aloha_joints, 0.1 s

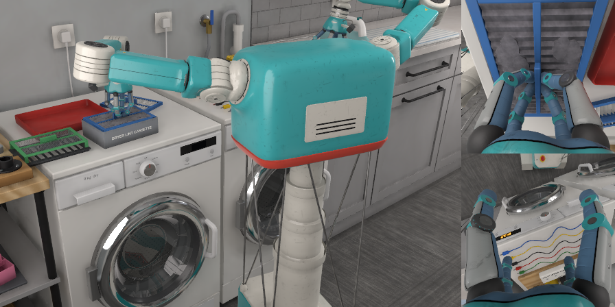R joints 98 92 -66 129 124 -85 19, 323 -265 212, 1 20 -98, 73 67 15, 126, tips 0 -72 124, 72 0 123, 0 72 123, -72 0 123. L joints 51 100 -50 113 -81 82 92, 377 472 73, 1 2 -100, 46 89 2, 8, tips 0 10 122, 12 0 122, 0 -11 123, -11 0 123. Torso joints 383. Base. Camera -1179 785 674, 82 -37 -43, -41 -91 1
[0.885, 1.739, -0.864, 1.972, -1.416, 1.439, 1.600, 0.06, 0.000, 0.010, 0.122, 0.012, 0.000, 0.122, 0.000, -0.011, 0.123, -0.011, 0.000, 0.123, 1.707, 1.599, -1.152, 2.258, 2.164, -1.489, 0.333, 1.00, 0.000, -0.072, 0.124, 0.072, 0.000, 0.123, 0.000, 0.072, 0.123, -0.072, 0.000, 0.123, 0.383, 0.000, 0.000, 0.000]

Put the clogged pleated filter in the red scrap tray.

[0.923, 1.746, -0.838, 1.955, -1.375, 1.504, 1.590, 0.00, 0.000, -0.005, 0.112, -0.010, 0.000, 0.108, 0.000, 0.013, 0.107, 0.013, 0.000, 0.107, 1.707, 1.599, -1.152, 2.259, 2.164, -1.489, 0.333, 1.00, 0.000, -0.072, 0.124, 0.072, 0.000, 0.123, 0.000, 0.072, 0.123, -0.072, 0.000, 0.124, 0.383, 0.000, 0.000, 0.000]
